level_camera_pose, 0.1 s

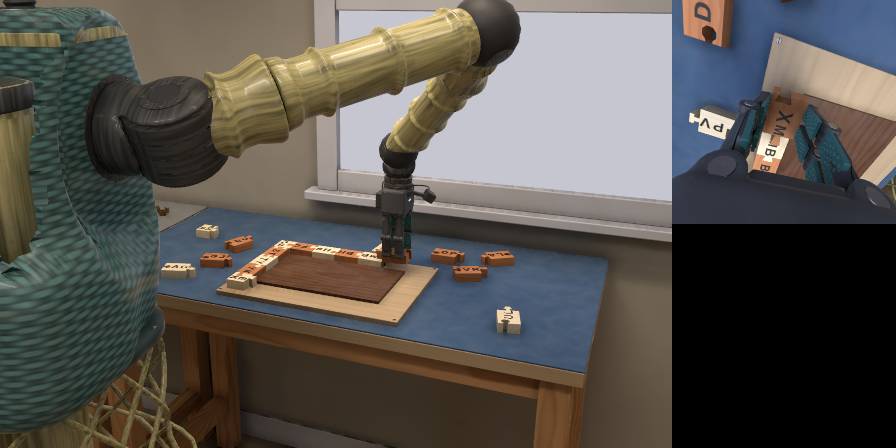R 135 610 1603, -1 100 0, -39 0 -92, 43. Base. Camera 678, 0 33 95, 100 1 0
R534653651499600500461500408043 B500500500

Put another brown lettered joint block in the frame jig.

R534653651499600501460500408033
